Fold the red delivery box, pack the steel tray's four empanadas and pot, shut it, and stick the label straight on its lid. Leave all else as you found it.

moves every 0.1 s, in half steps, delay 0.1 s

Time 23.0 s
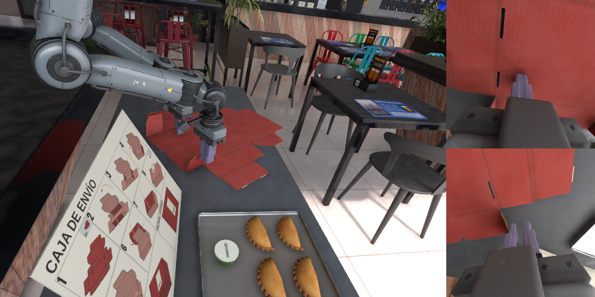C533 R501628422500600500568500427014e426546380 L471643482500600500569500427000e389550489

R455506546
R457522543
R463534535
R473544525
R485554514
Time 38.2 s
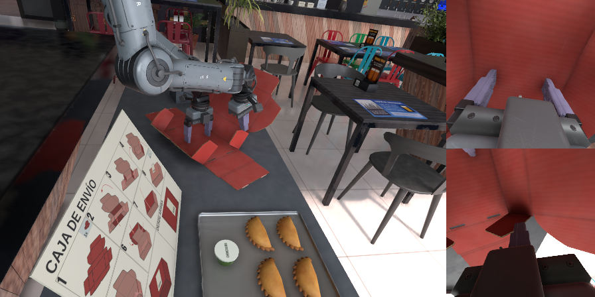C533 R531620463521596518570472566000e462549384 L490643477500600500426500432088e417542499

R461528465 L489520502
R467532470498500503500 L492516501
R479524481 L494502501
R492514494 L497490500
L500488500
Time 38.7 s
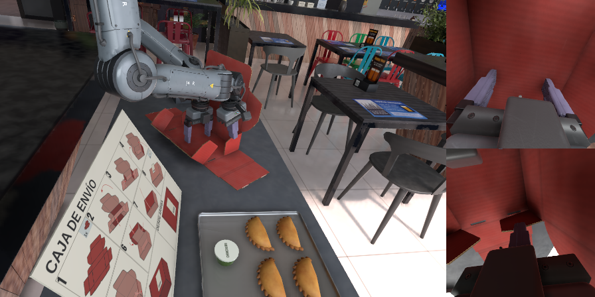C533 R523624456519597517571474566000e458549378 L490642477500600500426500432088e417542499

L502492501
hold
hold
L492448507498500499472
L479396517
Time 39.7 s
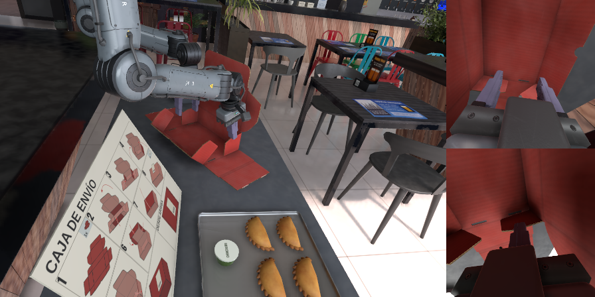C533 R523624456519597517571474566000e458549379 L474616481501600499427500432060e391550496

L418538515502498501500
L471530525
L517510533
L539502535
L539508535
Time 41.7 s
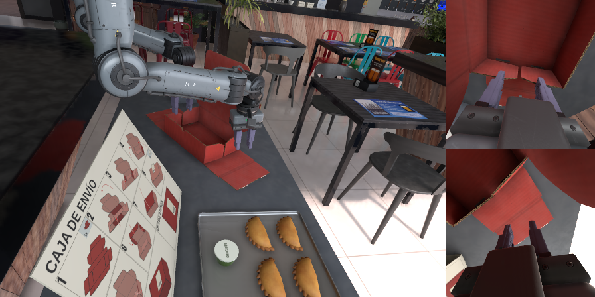C533 R533622434506600504598493519039e453550386 L471625498501600501427501431059e389549506

R554528428498580509526
R560536430499580504500
R562548432499578502500
R554566443498568499500
R540576457498552499500
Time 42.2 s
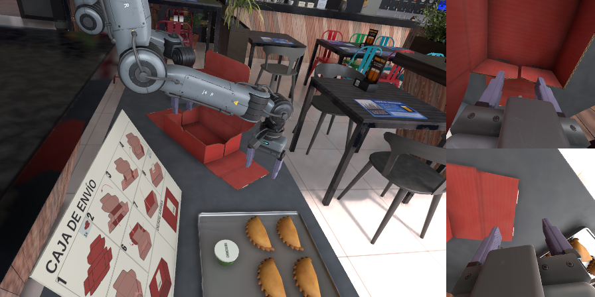C533 R548631415500600501584501446080e464549393 L471625498501600501427501431059e389549506

R519556479498528499500
R504526495498510499500
R496512502
R496508505
R494504508
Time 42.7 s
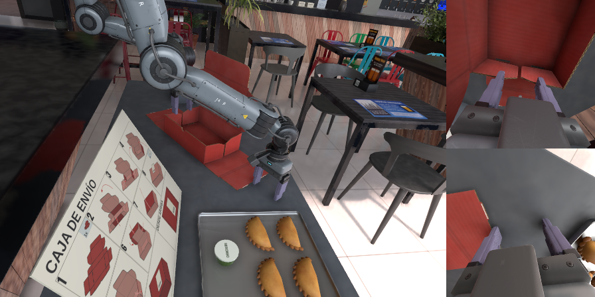C533 R552643409500600500567500426080e473547395 L471625498501600501427501431059e389549506

R490502513
R490494510
R491482508
R490472510
R490466513
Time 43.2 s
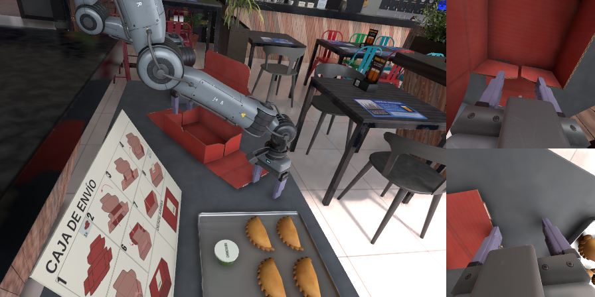C533 R552641410501600499567499426079e471547395 L471625497501600501427501431059e389549506

R486458515
R481448521
R477442527
R474442531
R471450531
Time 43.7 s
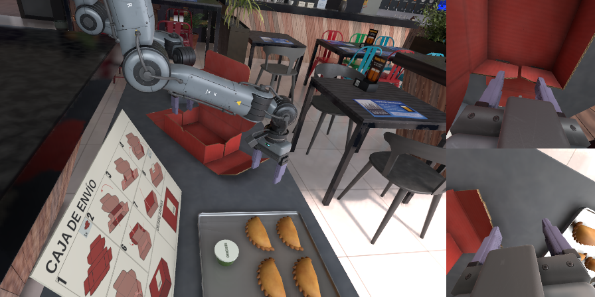C533 R549628414501600499567499426079e463549393 L471625497501600500427501431060e389549506

R474460528
R483478519
R499496502
R525520474
R545544451
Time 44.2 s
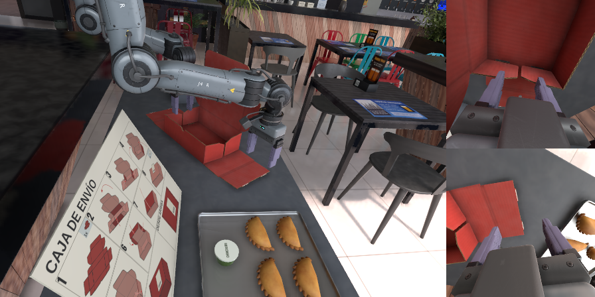C533 R544620419500600500567500426080e459550392 L471625497501600500427501431059e389549506

R545570451e548492516
R531588466
R512584487
R500566497
R488536509
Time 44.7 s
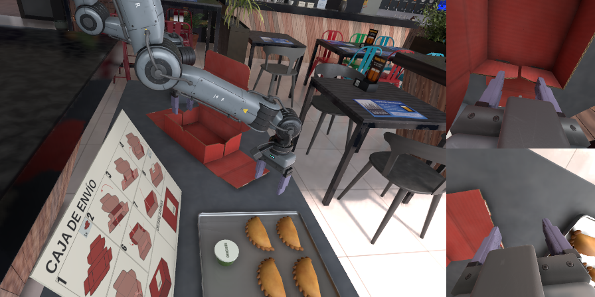C533 R553640409499600500568500426080e473547396 L471625498501600500427501431059e389549506

R486510512
R489486512
R490468510
R485448516
R477430523
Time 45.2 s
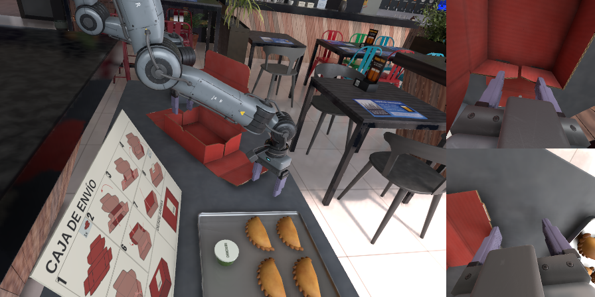C533 R551638411500600499567499426079e467548395 L471625497501600500427501431059e389549506

R464416538 L494512501
R450410552
R439420567
R432434574
R429450577
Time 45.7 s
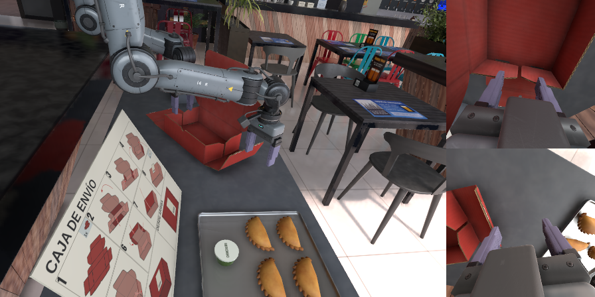C533 R541617422501600499568499426079e457550392 L471625497501600500427500431060e389549505

R429468577
R429486577
R432500574
R435516569
R441528561
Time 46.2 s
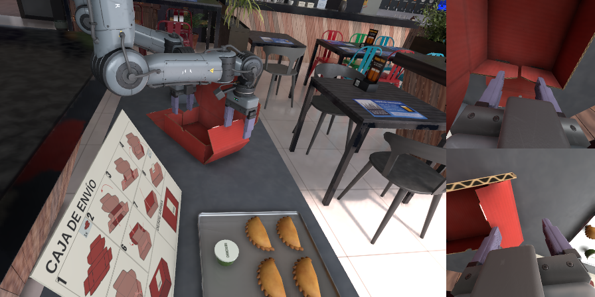C533 R521610444501600499567499426080e451550388 L471625498501600500427501431059e389549506

R456542545
R474550528
R489550512
R497546500
R506546492
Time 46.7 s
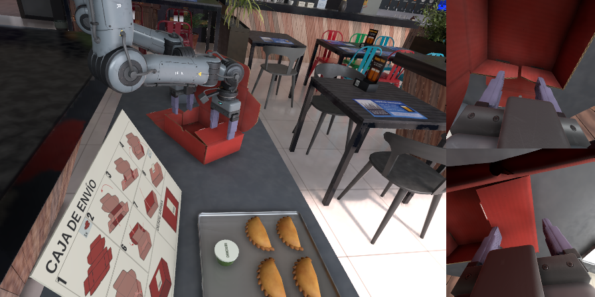C533 R513621453500600500567500426080e449550392 L471625498501600500427501431059e389549506

R510546487
R507530490
hold
hold
hold
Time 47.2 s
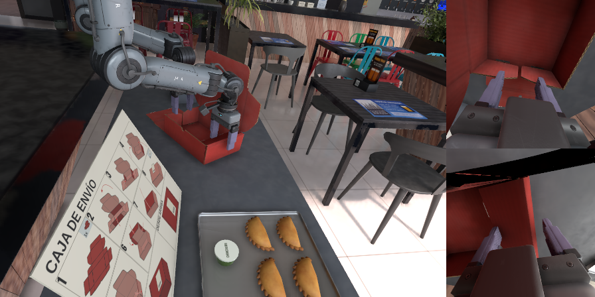C533 R514630452499600500568501426080e449550395 L471625498501600500427501431060e389549506

R504528491498500499460
R510554487498500499460
R507558490498500499460
R505542494498500499460
R501522496500500500460
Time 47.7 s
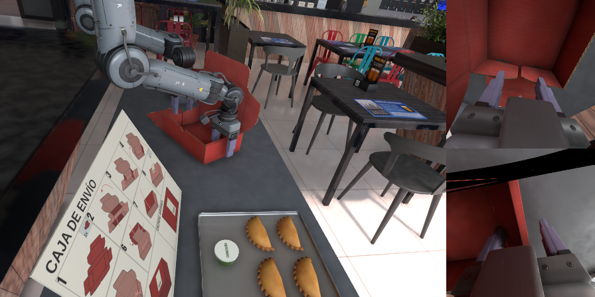C533 R515638451500600500568500426061e450550398 L471625498501600500427501431060e389549505

R500508497501500498468
hold
R502500497498500499500
hold
hold
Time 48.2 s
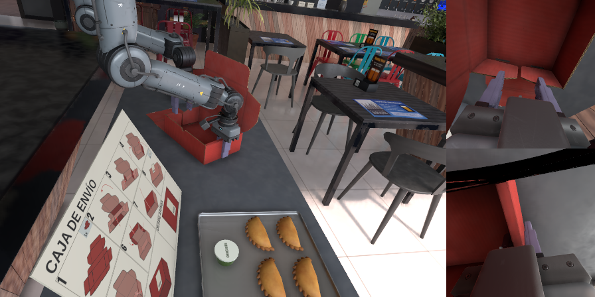C533 R515641450500600501567501426017e450550399 L471625498501600500427500431059e389549505

hold
hold
R500500500500500500492
R501500498500500500492
R502500497498500499492
R504498495
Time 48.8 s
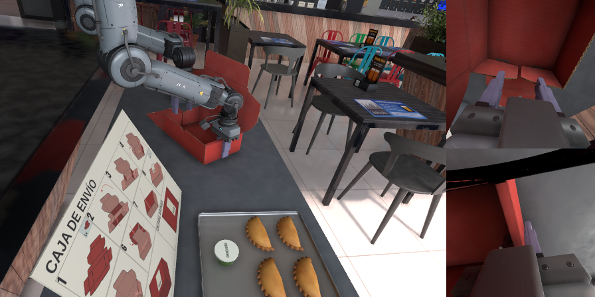C533 R515641450500600500567501426017e450550399 L471625498501600500427501431059e389549506

R505498494
R504498495500498500493
R504498495500498500493
R504500495500500500494
R502508494
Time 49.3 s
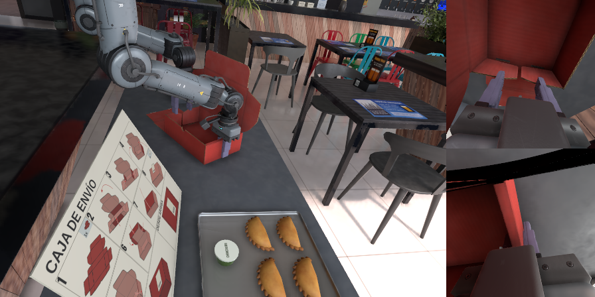C533 R516641449500600500568500426013e451550398 L471625498501600500427501431059e389549506

R500516493
R499520492e500498510
R499526492
R496528492
R496528492
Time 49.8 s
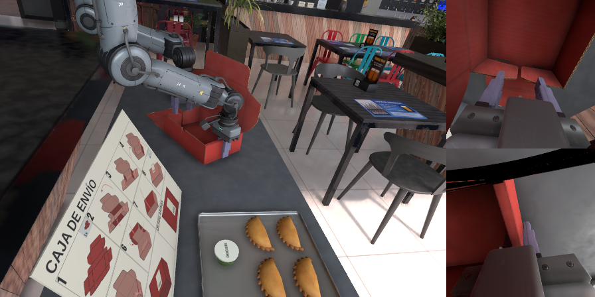C533 R516641449500600500567500426013e451549399 L471625498501600500427501431059e389548506

hold
hold
hold
hold
R496510495
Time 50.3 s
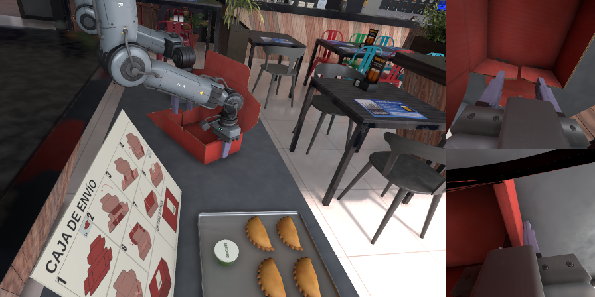C533 R516641449500600500567500426013e450549399 L471625498501600500427501431059e389548506

R498496499
R500494497
R504496495
hold
R504500495
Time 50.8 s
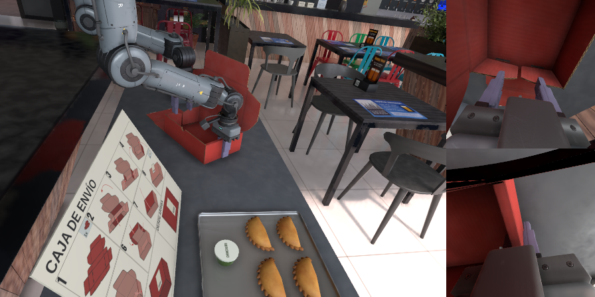C533 R516641449501600500567500426013e450550399 L471625498501600500427501431059e389549506

R502508494
R500514493
R499518492
R497524490
R496526492
hold
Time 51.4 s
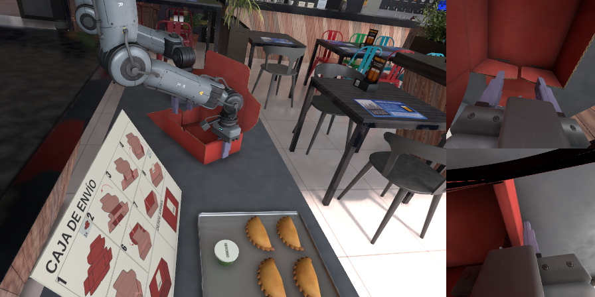C533 R516641449500600500567500426013e450549399 L471625498501600500427501431059e389548506

hold
R496514492 L497490498499500502520
R497504490 L493472502499496502500
R503502482 L480470523500468500500
R511502476500502500500 L463482545500436500500
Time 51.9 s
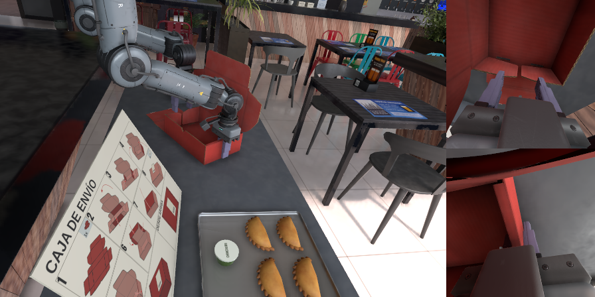C533 R516641449500600500567500426013e450550399 L471622498500600500428500430060e388549503

R517502475500504500500 L455492559500424500500
R519500475 L458500561500422500500
R521500473500504500500 L460510563502422501500
R519502475 L460518563502422501500
R518502476500504500500 L460530565500422500500
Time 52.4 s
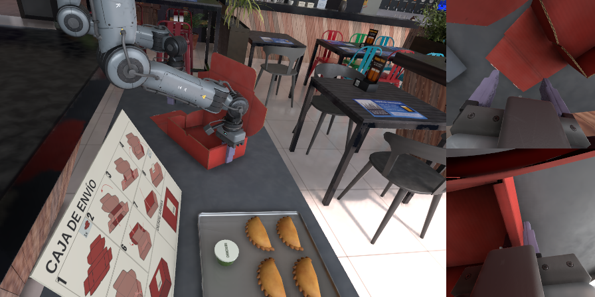C533 R520641442500600500566500425013e451550397 L460620513500600500489500401079e377550495

R518500476 L463540565501422498500
R517500475500504500500 L466546562503424500500
R517500478 L469552557502432501500
R512500487502502504500 L486560532500458500500
R506500495505500506500 L502564504
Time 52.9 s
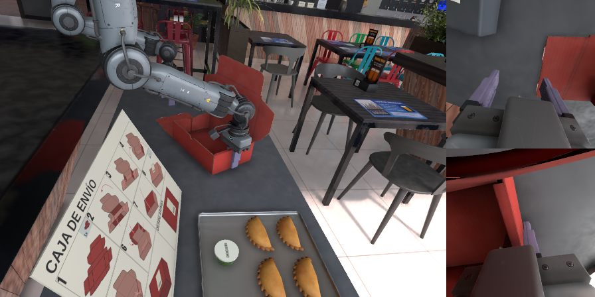C533 R525641435500600501563500423013e452550397 L449633532500600500561500421079e374550496

R501502498506500505500 L507546490
R498502499505500504500 L508518489
L512502484
L515494481
R499502502498500499500 L512478484
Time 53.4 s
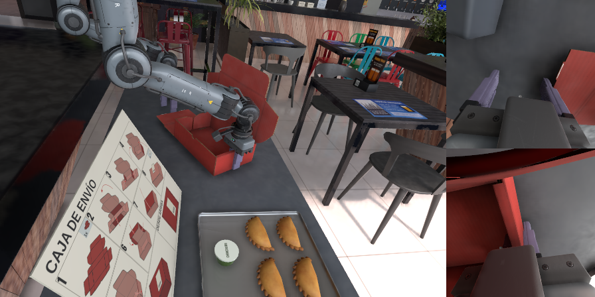C533 R526641435497600504563505423013e452550398 L452641529500600500563500422079e376550498

R496502502495500496500 L508464489
R496504502495500496500 L511456486
R498504503497500498500 L514450478
L528432463
L544414445
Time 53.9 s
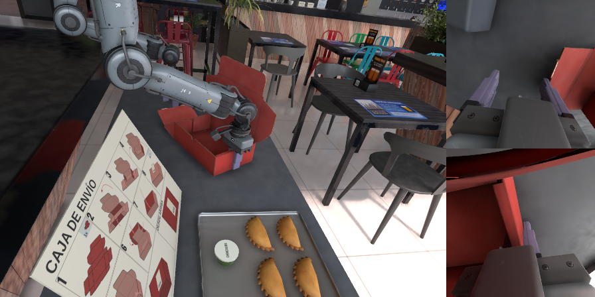C533 R526641435501600500563500422013e452550396 L455629525500600500563500422079e375550493

L556416430
L559430422
L560450420
L562468422
L563486420
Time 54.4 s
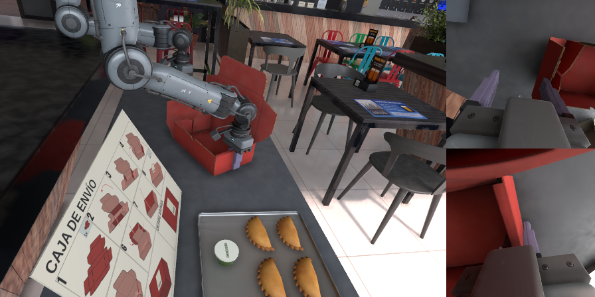C533 R526641435500600500563500422013e452550396 L469611507500600500563500422079e381550490

L561502423
L556516430
L548528436
L535542454
L521552473
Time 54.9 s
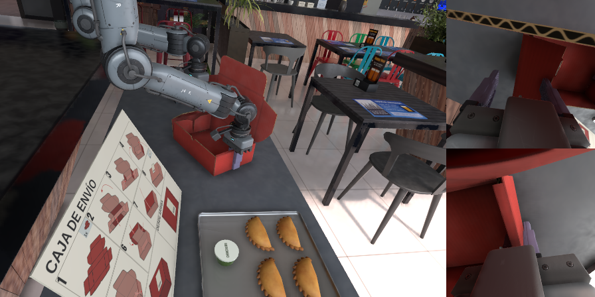C533 R526641435500600500563500422013e452550396 L485613487500600500563500422079e395549491

L506550489
L497546500
L491548508
L489546512
L490530510
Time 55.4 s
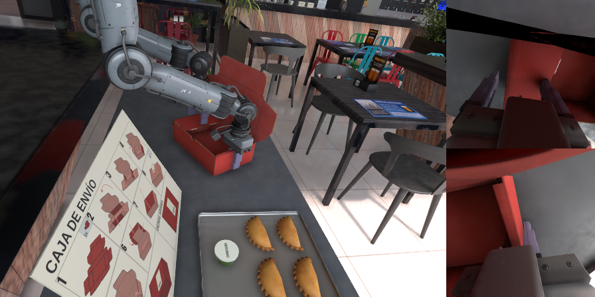C533 R526641435500600500563500423013e452550396 L488626484500600500563500422080e400548492

hold
hold
hold
L489530502502498501460
L482556501502498501460
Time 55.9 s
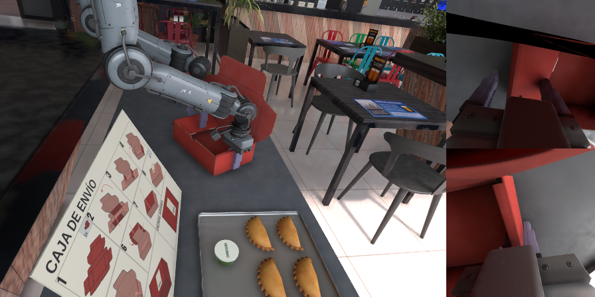C533 R526641435500600500563500422013e452550396 L487630485501600499563499422079e400548492

L483556502502500501460e513498510
L492542504502500501500e517496511
L498524503
L499508502500500500460
L498500503500500500464
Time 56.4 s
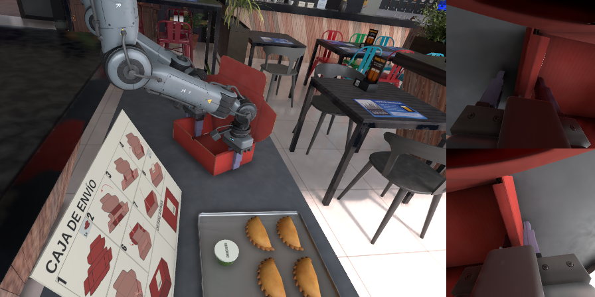C533 R526641435500600500563500423013e452550396 L485641485500600500563500423051e403547493

hold
hold
hold
L498502499
hold
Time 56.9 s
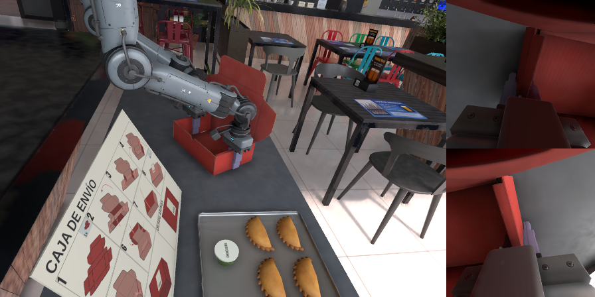C533 R526641435500600501563500423013e452550396 L485641485501600499563499423019e402548493

L498502499503500502495
hold
hold
L497502500502500501490
hold
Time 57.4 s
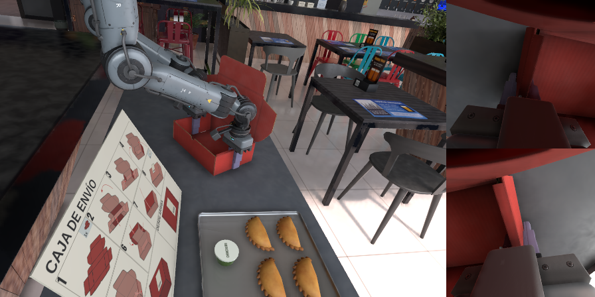C533 R526641435500600501563500423013e452550396 L485641485501600500563499423018e403548494

L497502500502500501493
L497500500502500501493
L496500502502500501494
L496498505
hold
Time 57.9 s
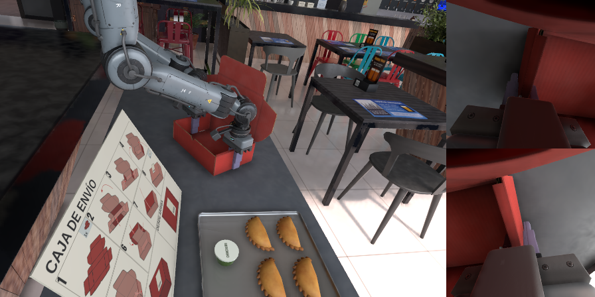C533 R526641435500600501563500423013e452550396 L484641486500600500564500423013e402548494

L496502505
L495508504
L493516502
L493522500
L491528498
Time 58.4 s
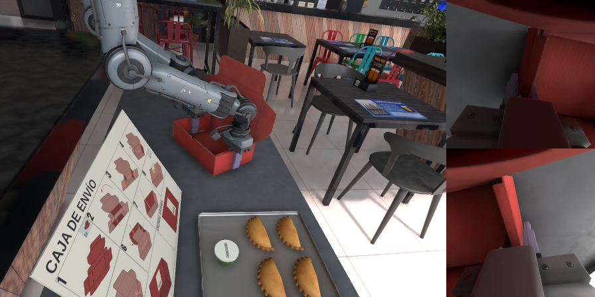C533 R526641435500600501563500423013e452550396 L484641486500600500564500423013e402548494

hold
L492528497
hold
hold
R497504500499500502511 L496516499499500502511
R496502502 L497506500
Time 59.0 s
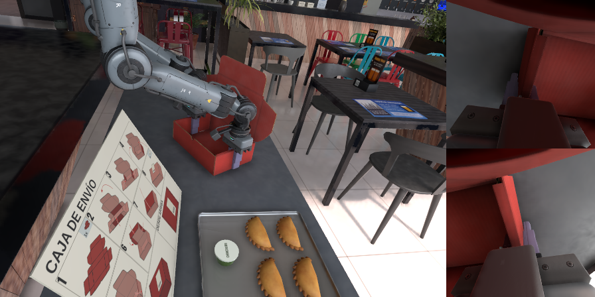C533 R526641435500600501563500423013e452550396 L484641486500600501564501423013e403547494

R496498502 L498500499
R497488500 L500490500
R501452498 L503452500
R501420498 L500420500
R498414499 L497412500
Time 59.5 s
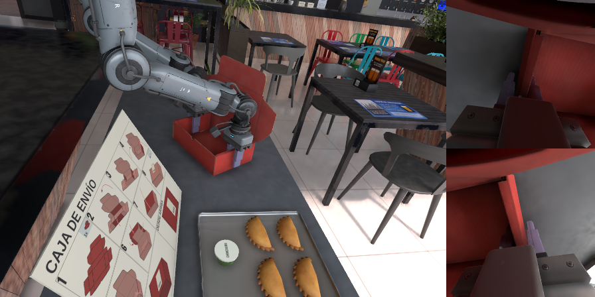C533 R525637435500600500563500423024e451550395 L484637486500600501564500423024e401548494

R502424497 L498422503
R511456488 L492456511
R515492484 L485492516
R508512489 L488512513
R502518497 L496516505
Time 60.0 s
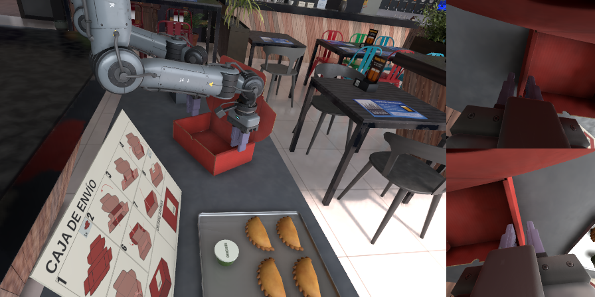C533 R527621433500600500563500422024e449550390 L482621488500600500564500423024e394549493

R498516496 L497516500
R494516495 L493518500
R490522493498500499500 L489522502
R489526492 L486526502
hold
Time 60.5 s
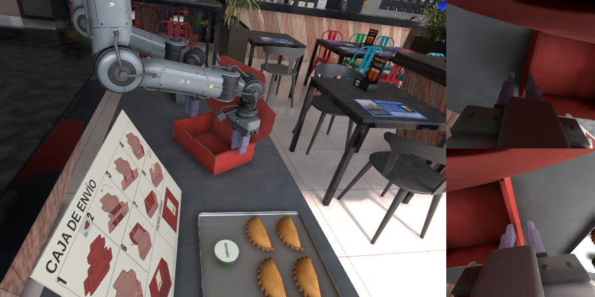C533 R527623433500600501563501423025e449550391 L482623488501600500563499423024e393549493

R489522492 L486522502
R494510495 L493510500
R500494497 L498496499
R501474498 L500476500
R503460500 L503460500
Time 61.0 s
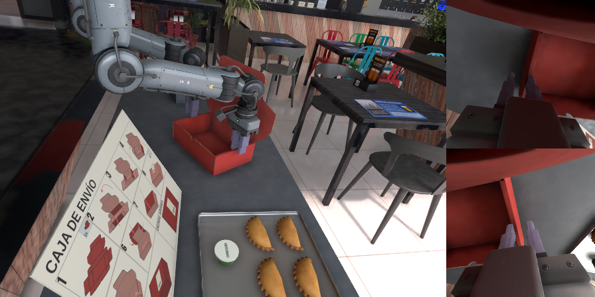C533 R527622432500600500563500423024e449550390 L481622488500600500564500423024e393550492

R502472501 L503470500
L500492500500500500500
hold
hold
L500500500
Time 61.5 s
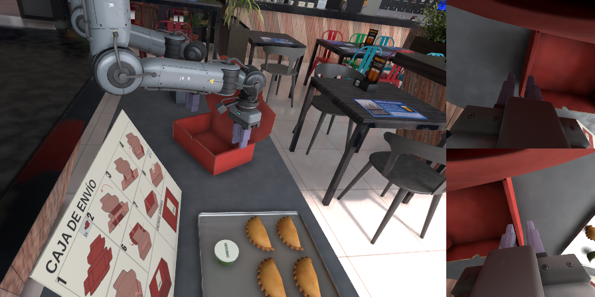C533 R527617433500600500563500423024e449550389 L482617488500600500564500423024e392550492

hold
R503500500
R504500501
hold
hold
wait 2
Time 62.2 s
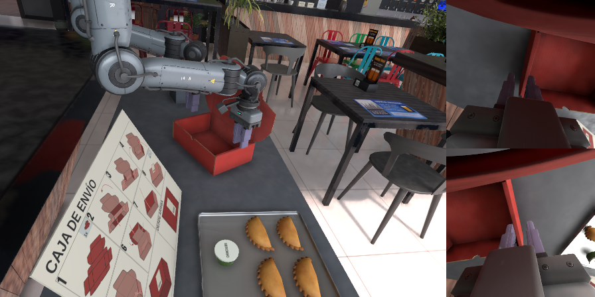C533 R528617433500600500563500423024e450550389 L482617488500600500564500423024e392550492

hold
Le499500492
hold
L500500497e500500490
Le504500488
hold
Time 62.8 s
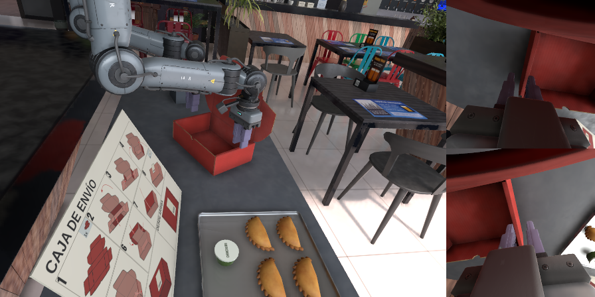C533 R528617433500600500563500423024e450550389 L482617489500600500564500423024e392550490

Le507500490
hold
R504498491500498500540 L496496505500506500540e505498494
R527494455500486500540 L467476540500532500540e471502515
R550492415501472498540 L440454572500562500540
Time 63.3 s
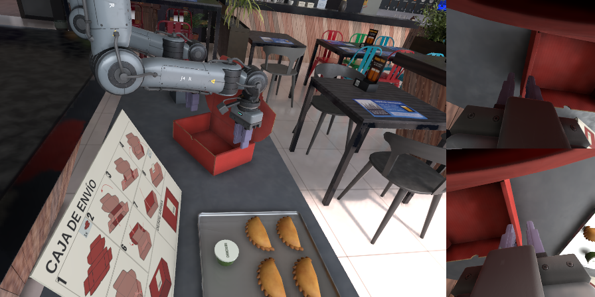C533 R531617428500600500567500426024e450550389 L479615492500600500555500416025e391550489

R556494397500456497540 L433446588500576500540
R555496391498442496540 L447446586500580500534
R556498387499434494528 L484454574501584498500
R555500388499434494500 L520462560500586497500
R555500388496434495500 L545468549501586496500
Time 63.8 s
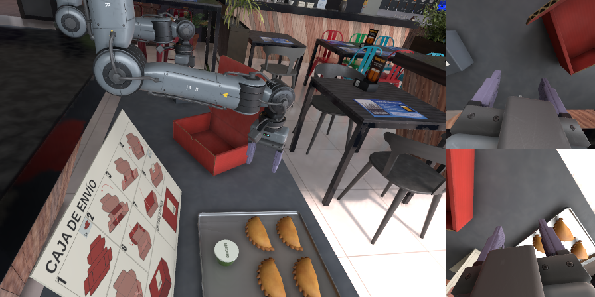C533 R544616401503600501594497465066e453550388 L469603511501600499489500401074e380550492

R557500388495436494500 L557472544499584494500
R555504388496452495500 L564474541499584494500
R550514395500470497500 L565474540499586494500
R538550423e549488465 L564474541499586494500
R523578453498496499500e539488465 L559476538499578494500
